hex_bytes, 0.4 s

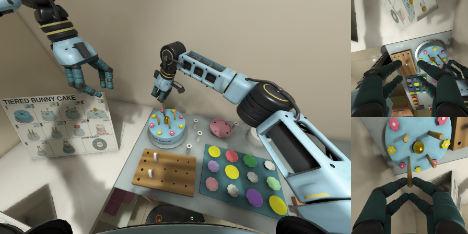R -74 364 446, -30 94 15, -49 -2 -87, 6, tips 18 -10 130, 19 12 130, -19 5 129, -19 -8 129. L -236 217 309, 16 98 -8, 45 0 90, 29, tips 19 23 131, 19 -22 131, -19 -22 131, -19 23 131. Base. Camera 579, 0 75 66, 100 0 0

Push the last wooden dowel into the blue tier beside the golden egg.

7C180A75C7F28097E5E558007E380180081E8018008378058007E2803801804801800800800BD2800800800800800800800800800800800800800800800
